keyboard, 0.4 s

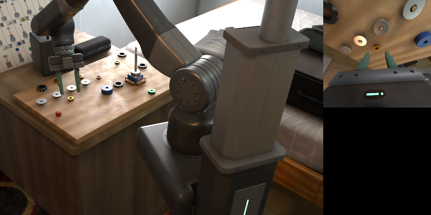R -273 730 1173, 16 91 -39, 93 0 36, 46. Base. Camera 797, 3 55 83, 100 -6 0

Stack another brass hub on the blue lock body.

> f12 w1 x11
